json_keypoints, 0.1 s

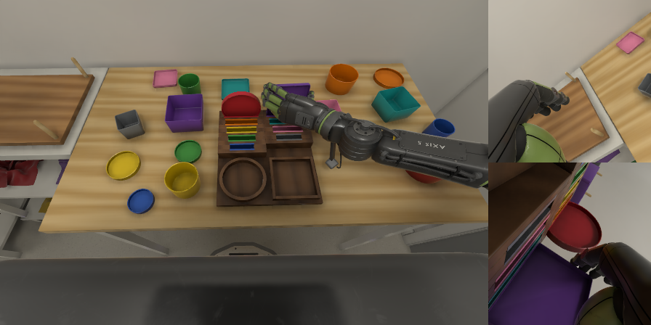R 511 -123 106, 98 2 -20, -3 100 -4, 96, tips 15 -13 122, 21 106 124, 4 107 125, -13 106 121, -28 100 105. L 340 477 328, 0 0 -100, -100 0 0, 96, tips 15 12 123, 21 -106 124, 4 -106 125, -13 -107 122, -28 -104 102. Base. Head -1 61. Camera 86 0 509, 49 -1 -87, -1 -100 0
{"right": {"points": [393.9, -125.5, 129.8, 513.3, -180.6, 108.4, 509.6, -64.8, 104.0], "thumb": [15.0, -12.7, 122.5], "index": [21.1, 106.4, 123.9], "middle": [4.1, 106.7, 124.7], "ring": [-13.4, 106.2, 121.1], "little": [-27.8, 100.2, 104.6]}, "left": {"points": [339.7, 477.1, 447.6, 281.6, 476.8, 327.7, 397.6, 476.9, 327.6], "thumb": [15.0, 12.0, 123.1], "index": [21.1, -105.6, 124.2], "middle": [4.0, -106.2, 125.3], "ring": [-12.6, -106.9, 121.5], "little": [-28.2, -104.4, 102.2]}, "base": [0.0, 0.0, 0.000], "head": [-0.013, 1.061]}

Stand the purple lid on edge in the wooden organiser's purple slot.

{"right": {"points": [390.7, -126.9, 121.6, 510.6, -178.4, 102.1, 507.1, -68.8, 99.7], "thumb": [14.3, 2.7, 125.6], "index": [21.2, 97.2, 126.6], "middle": [4.8, 103.7, 125.6], "ring": [-12.8, 102.9, 121.7], "little": [-28.0, 101.6, 104.2]}, "left": {"points": [339.7, 477.0, 447.6, 281.5, 476.8, 327.7, 397.5, 477.0, 327.5]}, "base": [-0.1, -0.1, 0.000], "head": [-0.011, 1.060]}
